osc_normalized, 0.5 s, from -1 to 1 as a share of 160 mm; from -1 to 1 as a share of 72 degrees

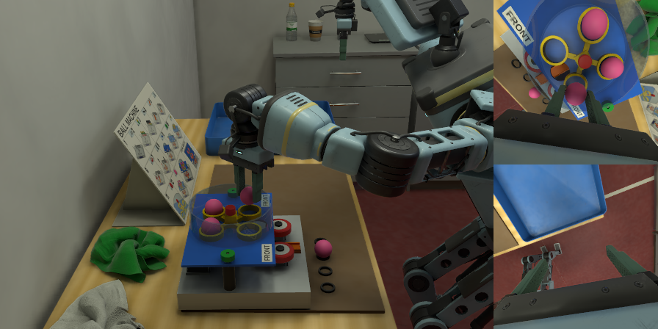R 380 -486 291, 0 0 -100, 0 -100 0, 110. L 585 362 177, 0 0 -100, 82 -57 0, 38. Base. Camera 413 1374 728, 15 -89 -42, -99 -16 -3

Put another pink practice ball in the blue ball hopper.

[0.000, 0.000, 0.000, 0.000, 0.000, 0.000, -1.00, -0.001, 0.003, -0.067, 0.000, 0.000, 0.000, 0.32, 0.000, 0.000, 0.000]
